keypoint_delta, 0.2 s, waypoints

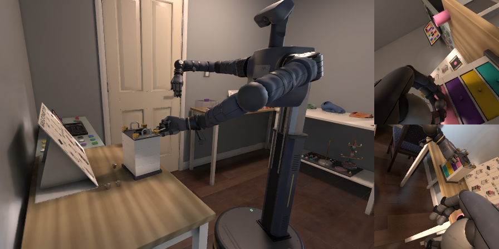R -47 170 1372, 0 100 -1, -8 -1 -100, 29, tips 15 25 124, 24 69 125, 6 69 125, -10 40 66, -22 40 59. L -121 286 874, -78 24 -58, 60 0 -80, 11, tips 14 -33 124, 23 -61 125, 6 -59 126, -10 -43 56, -22 -42 51. Base. Camera 437, 1 26 97, 100 -3 0

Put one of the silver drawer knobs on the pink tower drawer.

R500500500500500496500500505t500500500i500500500m500500500r500500500l500500500 L497500498493500508506500490t501485495i498510497m500507497r500500500l500500500 B500500500
